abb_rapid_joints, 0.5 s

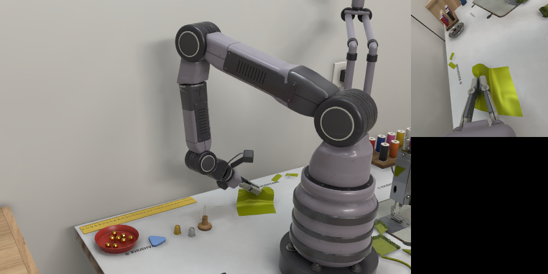R joints 21 69 119 -70 52 29, 194 -233 807, -60 -57 -57, -51 81 -27, 2. Camera 52 919 1400, 22 -91 -36, -97 -24 2
MoveAbsJ [21.1,68.9,119.5,-70.3,52.2,29.0], vmax, fine, tool0;
g_MoveTo 1.8;

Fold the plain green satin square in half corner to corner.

MoveAbsJ [15.2,70.8,124.9,-79.4,57.6,59.7], vmax, fine, tool0;
g_MoveTo 4.9;
